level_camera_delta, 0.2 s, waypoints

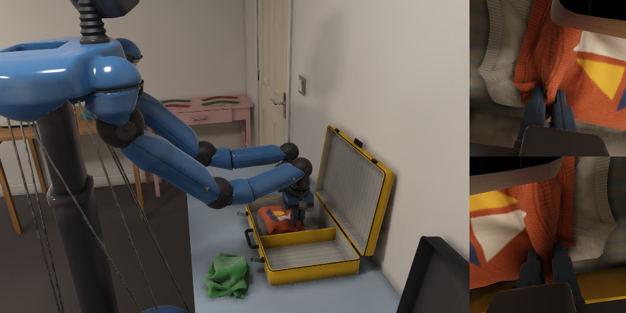R 202 774 1162, -2 100 6, 99 1 17, 15. L 184 776 1279, 0 100 -8, -99 -1 -16, 12. Base. Camera 831, -1 40 92, 100 4 0

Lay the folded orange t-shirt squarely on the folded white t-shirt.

R504502500499500500523 L506503501500500500527 B500500501
